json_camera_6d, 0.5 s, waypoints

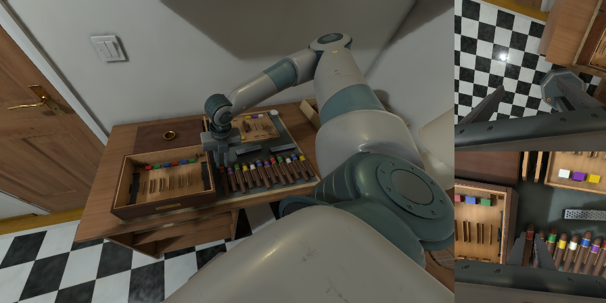R -21 49 659, 0 64 77, 98 -16 13, 22. L -557 178 283, 0 64 77, 80 -46 38, 128. Base. Head -37 50. Camera 1435, 0 -64 -77
{"right": {"position": [-0.021, 0.049, 0.659], "rotation": [-0.207, -0.756, 0.621, 0.978, -0.158, 0.133], "gripper": 0.022}, "left": {"position": [-0.557, 0.178, 0.283], "rotation": [-0.599, -0.619, 0.509, 0.801, -0.462, 0.381], "gripper": 0.128}, "base": [0.000, 0.000, 0.000], "head": [-0.641, 0.880]}

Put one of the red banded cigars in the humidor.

{"right": {"position": [-0.022, 0.073, 0.687], "rotation": [-0.207, -0.756, 0.621, 0.978, -0.158, 0.133], "gripper": 0.022}, "left": {"position": [-0.557, 0.178, 0.283], "rotation": [-0.599, -0.619, 0.508, 0.801, -0.462, 0.381], "gripper": 0.128}, "base": [0.000, 0.000, 0.000], "head": [-0.639, 0.880]}
